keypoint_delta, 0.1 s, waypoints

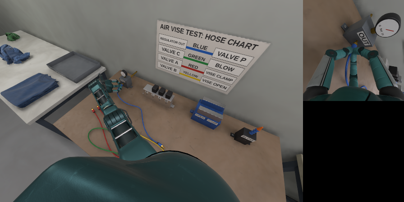R -246 594 592, 51 59 63, 86 -40 -32, 3, tips 0 -11 152, 5 3 151, -10 6 153. Base. Camera 651, 0 80 60, 100 0 0

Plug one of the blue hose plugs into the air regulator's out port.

R510500510491498505485502511t500503498i499499499m506496497 B500500500
